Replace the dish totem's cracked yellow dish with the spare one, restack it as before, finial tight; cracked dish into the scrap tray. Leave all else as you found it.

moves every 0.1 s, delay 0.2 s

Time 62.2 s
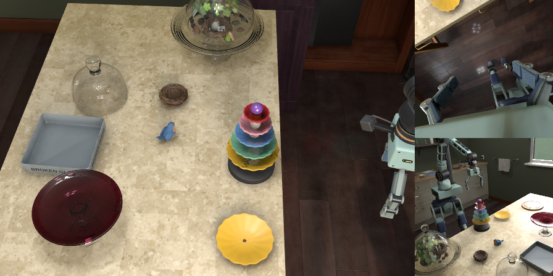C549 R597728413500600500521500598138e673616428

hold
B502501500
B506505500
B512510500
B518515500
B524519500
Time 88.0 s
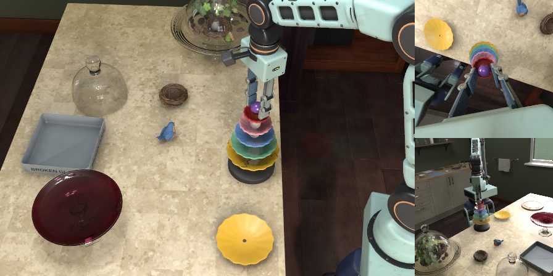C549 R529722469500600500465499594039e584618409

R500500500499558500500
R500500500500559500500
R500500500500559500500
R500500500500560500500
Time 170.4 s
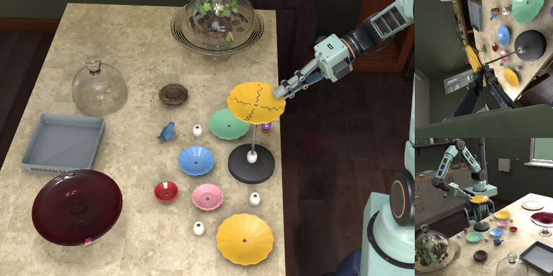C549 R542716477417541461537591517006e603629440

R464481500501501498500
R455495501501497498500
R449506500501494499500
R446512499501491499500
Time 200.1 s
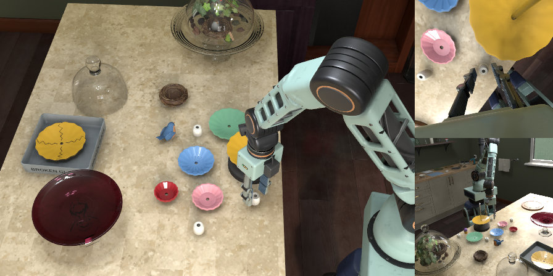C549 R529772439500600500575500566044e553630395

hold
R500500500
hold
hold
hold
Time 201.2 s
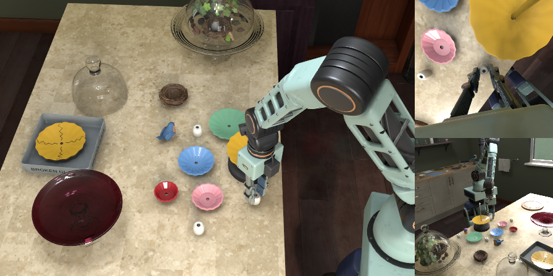C549 R530769439500600500575500566026e556628394

R500456509
R499452514
R499451519
R500453523e520493501
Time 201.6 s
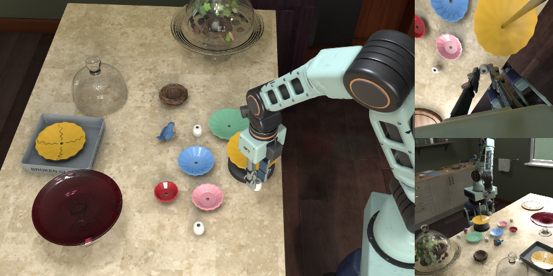C549 R529753442500600500575500566026e569621391

R499455527
R499457530
R499459531
R499462530
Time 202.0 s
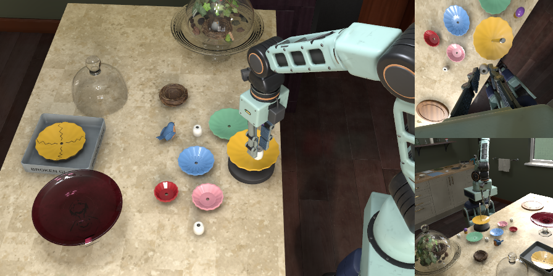C549 R529732452500600500575500566026e577618393

R499466527
R499474522
R499485517
R499496513
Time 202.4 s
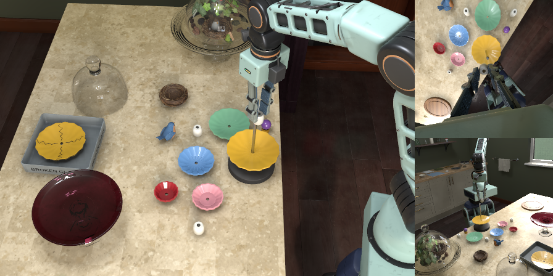C549 R529715465500600500575500566026e575619396

R499504508
R500509504
R500507501
hold
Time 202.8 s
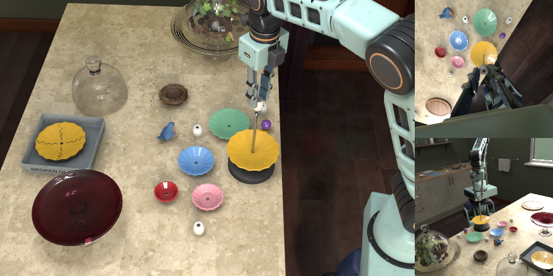C549 R529715469500600500575500566026e572620397

hold
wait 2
R500501500
R500503500
R500504500
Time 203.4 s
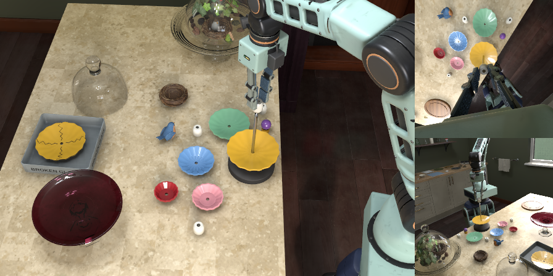C549 R529716469500600500575500566026e571620397

R500504500
R500504500
R500505500
R500505500
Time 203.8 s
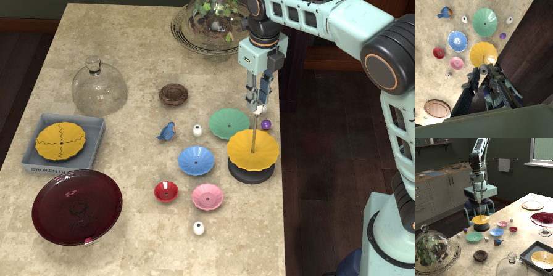C549 R528718469500600500575500566026e571621397

R500505500
R501504500
R501504501
R500504501
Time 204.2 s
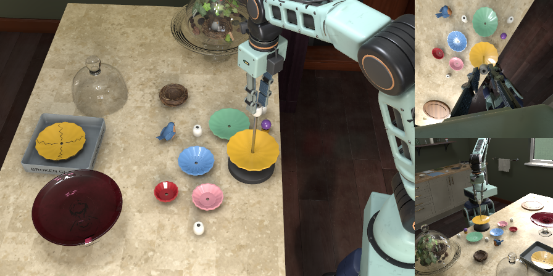C549 R528720469500600500575500566026e570621397

R500504500
R500500500
hold
hold
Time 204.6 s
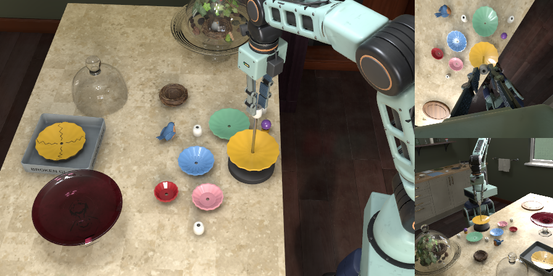C549 R528721469500600500575500566026e570621398

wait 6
R500501500
R500502500
R500503500
R500500500
hold
hold
hold
hold
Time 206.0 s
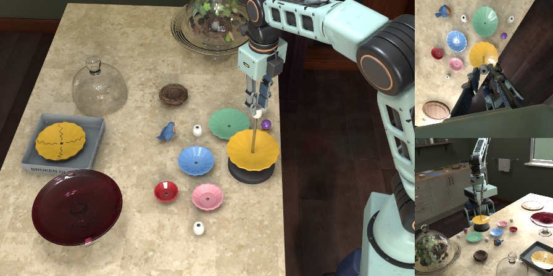C549 R528721469500600500575500566026e570621398

hold
R500500499
R499501498
R499501498
R500500499
R502500499
R502500500
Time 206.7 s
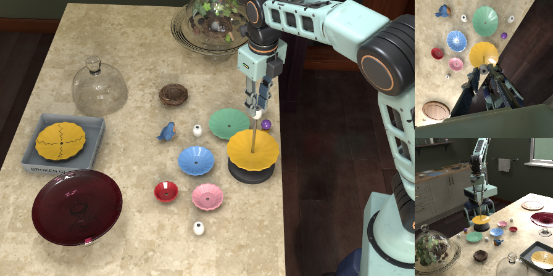C549 R528721469500600501575499566026e570621397

R501500502
R500500502
R498500501
hold
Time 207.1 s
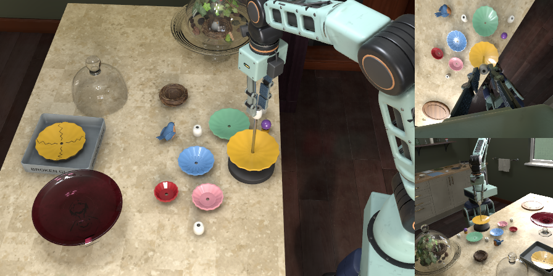C549 R529722469500600500575500566026e570621398

R498500499
R499500499
R500500499
R501500500
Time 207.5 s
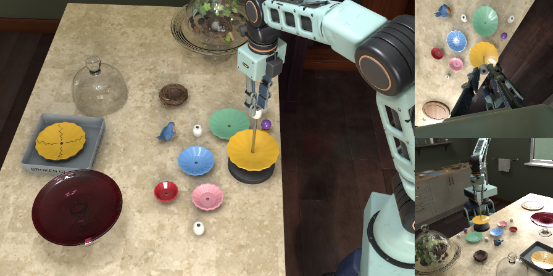C549 R528722469501600500575499566026e569621398

hold
hold
hold
R500506500
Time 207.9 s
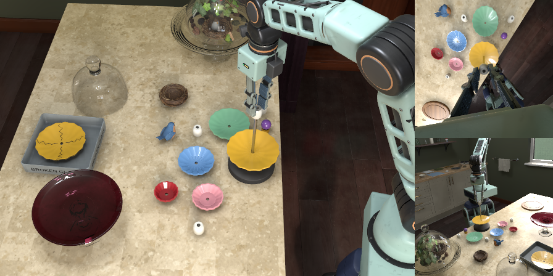C549 R528722469500600500575500566026e570621398

R500514500
R499524500
R500532500
R500536500
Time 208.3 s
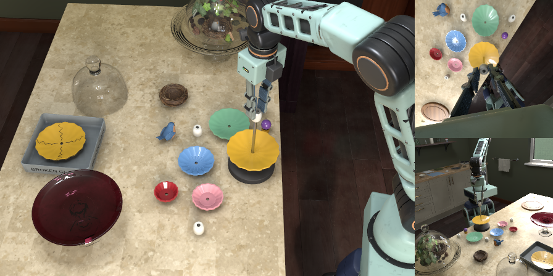C549 R528729469500600500575500567026e567622398

R500538500
R501537500
R501536500
R500532500
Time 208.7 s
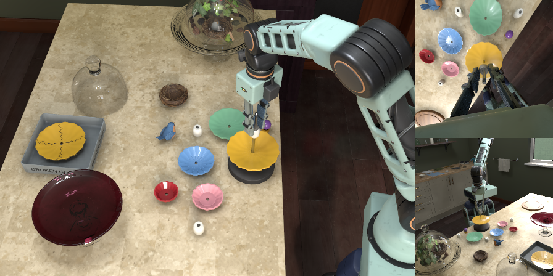C549 R528744469501600500575500566026e559627402

R500526500e485511506
R500519500
R500512500
R500506500
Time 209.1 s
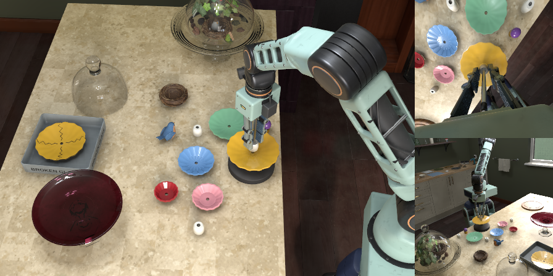C549 R528756469500600500575500566026e553631405

hold
hold
R500500500500500500514
hold
hold
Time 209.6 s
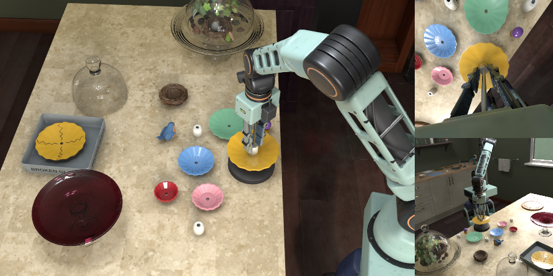C549 R528758469500600500575500566026e552632405

hold
R500496500
R499490501
R498488505
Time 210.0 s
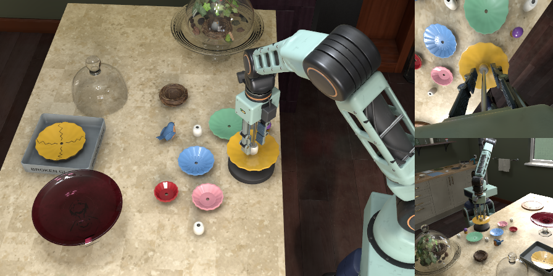C549 R528757469500600500575500566040e553632405

R495493511
R491500521
R486504532
R483506541500500500540
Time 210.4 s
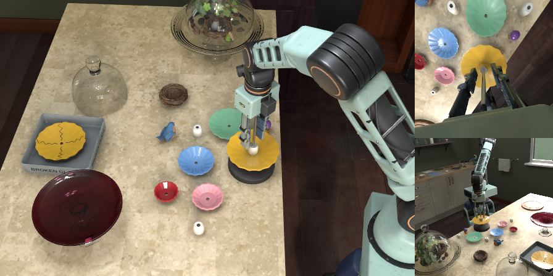C549 R526754474500600500575500566040e551633407

R482507544500500500540
R482509543500500501540
R483511542501500501540
R486515535501500501540
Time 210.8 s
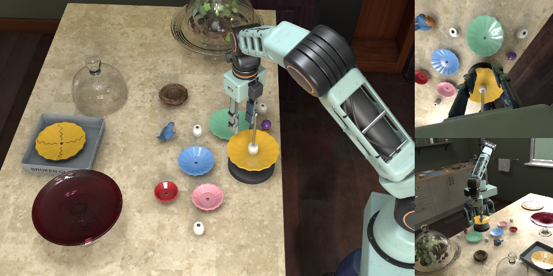C549 R518757492501600499575500566062e544644421

R489522524501500501540e489526519
R494524514501500501540
R498519506501500500534
R500511502
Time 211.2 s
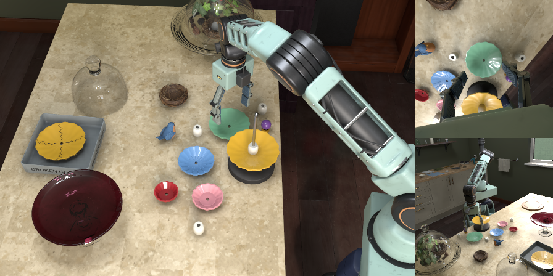C549 R513766504500600499575500566118e539656430

R499505500
hold
hold
hold
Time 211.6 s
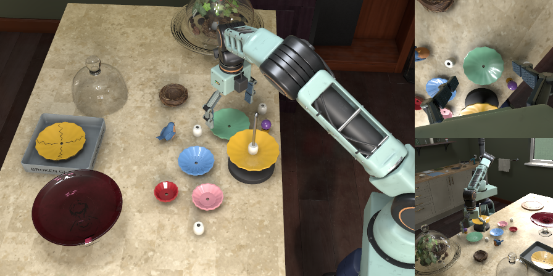C549 R513769504500600500575500566138e538658431

R500506500
R500513499
R501519499
R501521500
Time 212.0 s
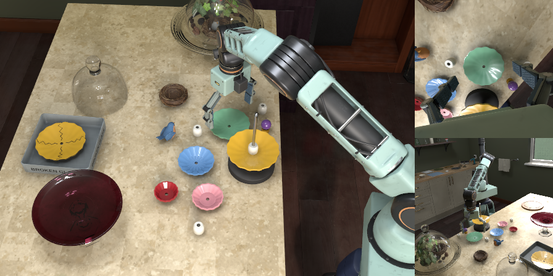C549 R513770504500600500575500566138e538659432

R500517500
R500511500
R500505500
hold
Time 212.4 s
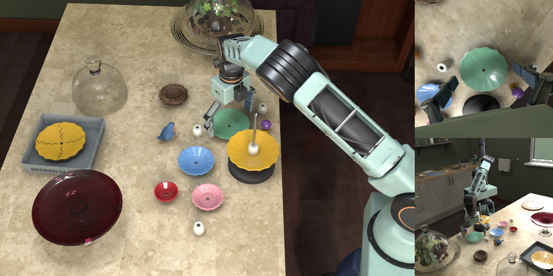C549 R513778504500600500575500566138e537662433

hold
R500500500500500500474
hold
hold
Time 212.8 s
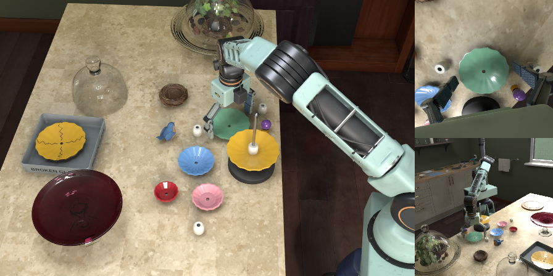C549 R513779504500600500575500566137e537663433

hold
hold
hold
hold
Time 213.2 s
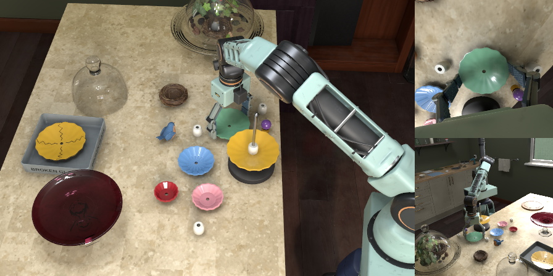C549 R513779504500600500575500566116e537663433

hold
R500493500
R500484500
R500472500
R500463500
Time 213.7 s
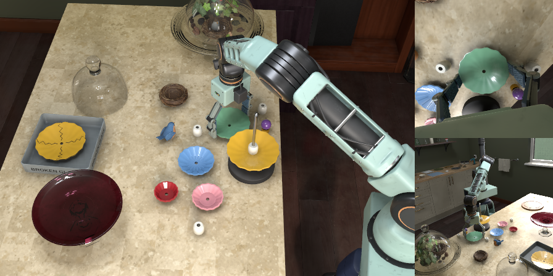C549 R513776504500600500575500566116e537661433

R500455500
R500451500e508481489
R499449499e508482489
R500449499e510482490
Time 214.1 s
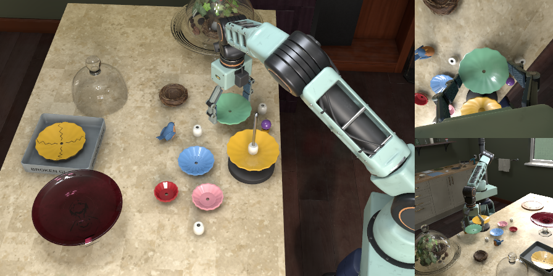C549 R513755504500600500575500566116e541652428

R502449496e512481490
R504452491e513480487
R507455483e514477481
R510461474
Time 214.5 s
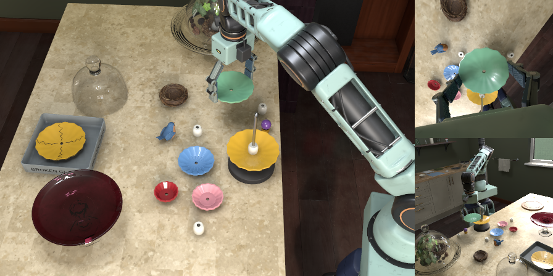C549 R514735502500600501575499566116e546643423

R515472465
R518482459
R518492457
R517498460
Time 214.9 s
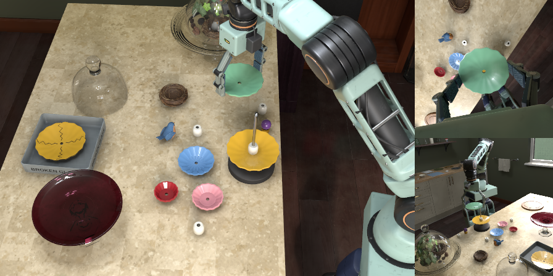C549 R521722485500600501575500566116e556630410

R515502466
R512503472
R508502480499500500500
R505501488
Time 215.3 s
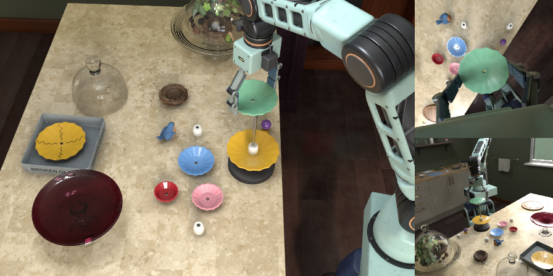C549 R527723472500600501575499566116e568622400

R503500495
hold
hold
R499500500
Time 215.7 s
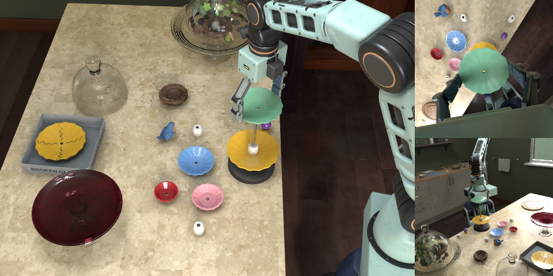C549 R529723469500600500575500566116e570621399

hold
hold
R500500500
R500502500
R500503500
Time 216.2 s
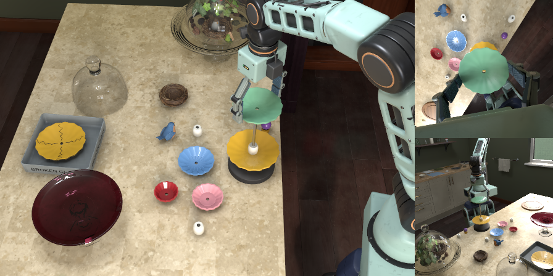C549 R528723469500600500575500566116e570621399

R500503500
R500504500
R501504500
R501504500
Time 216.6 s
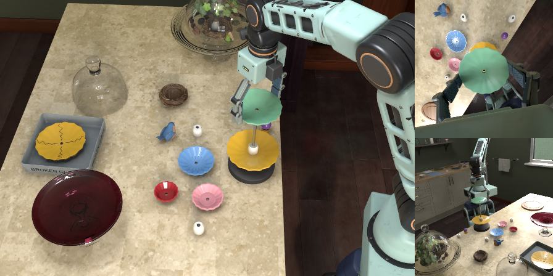C549 R528724469500600500575500566116e569621399

R500504500
R500504500
R500504500
R500504499
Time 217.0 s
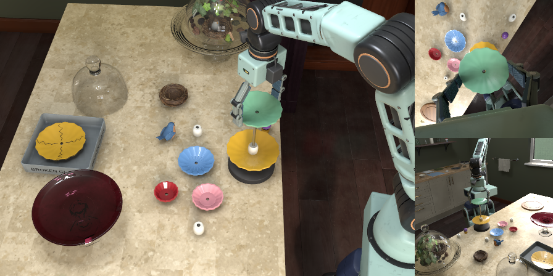C549 R528727469500600500575500566116e569622399

R500504499
R500503500
R500500500
hold
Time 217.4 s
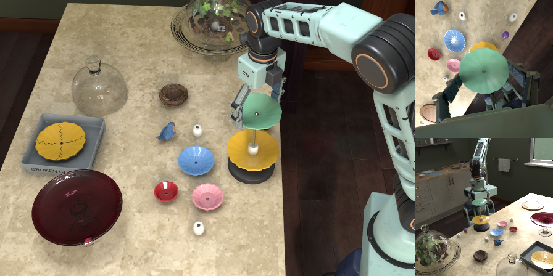C549 R529728469500600500575500566116e568622399

hold
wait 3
R499500500
hold
R498501500
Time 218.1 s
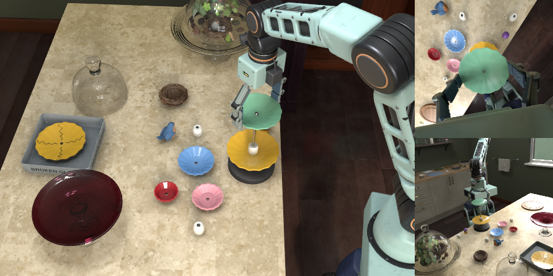C549 R528728469500600500575500566116e568622399

R499500499
R500499498
R501499499
R502500499
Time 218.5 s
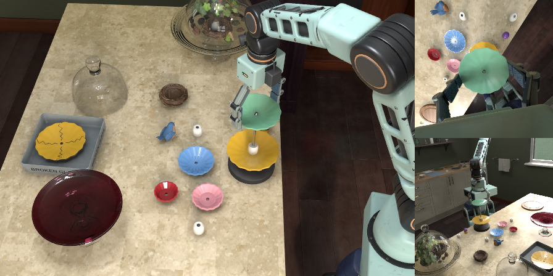C549 R528728469500600500575500566116e568622399

R502500500
R502499501
R500499502
hold
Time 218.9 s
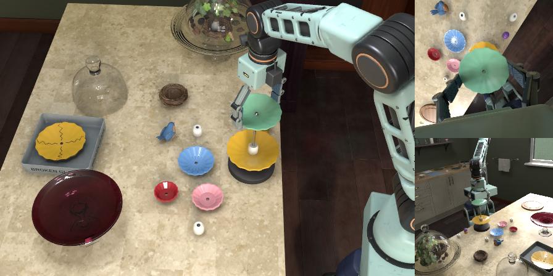C549 R529728469500600500575500566115e568622399

R500500500
hold
hold
R500506500
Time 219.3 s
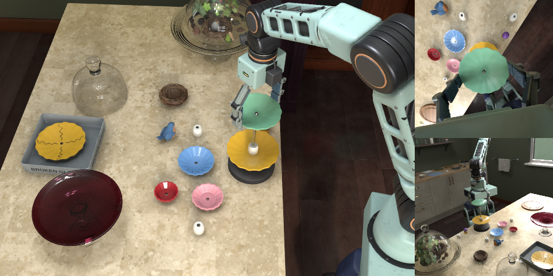C549 R528728469500600500575500566115e568622400

R500515500
R500525500
R500532499
R500536499
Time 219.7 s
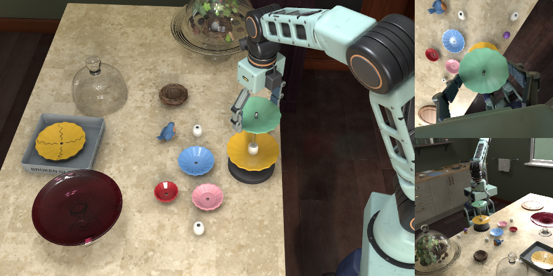C549 R528735469500600500575500566115e565624401

R500536500
R500532500
R500527500
R500520500
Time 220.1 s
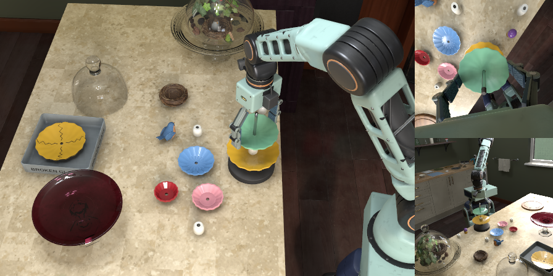C549 R528750469500600500575500566115e557628405

R500512500
R500505500
hold
hold
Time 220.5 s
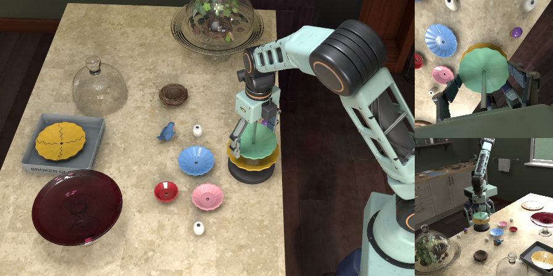C549 R528757469500600500575500566116e555631407

R500500500500500500518
hold
hold
hold
